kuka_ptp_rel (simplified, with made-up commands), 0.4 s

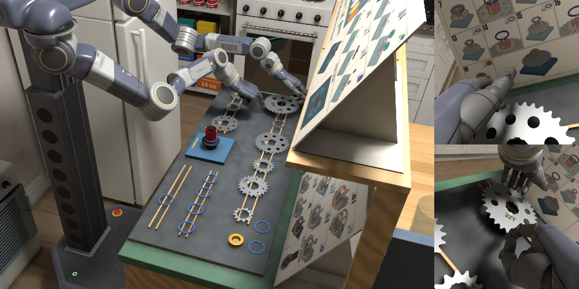R joints -29 58 -62 52 16 -66 62, 491 248 38, 1 5 -100, 95 32 3, 0, tips 33 78 94, 28 107 122, 6 40 64, -10 37 59, -22 38 55. L joints 52 47 -62 67 44 -50 21, 637 327 35, 12 -28 -95, -97 -25 -5, 0, tips 64 -96 80, 23 -80 105, 5 -85 111, -13 -79 106, -31 -69 91. Torso joints 662. Base. Camera 780 -1077 899, -23 76 -61, 95 30 3

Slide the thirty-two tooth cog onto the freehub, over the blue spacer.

R: PTP_REL {A1 9.74, A2 -7.89, A3 -2.32, A4 23.37, A5 -6.77, A6 -16.25, A7 6.31}
R: SET_index({index_x 0.4, index_y 2.3, index_z -1.1})
L: PTP_REL {A1 1.61, A2 -5.03, A3 -3.11, A4 15.05, A5 -5.14, A6 -7.34, A7 4.39}
L: SET_middle({middle_x 0.0, middle_y 0.9, middle_z 0.0})
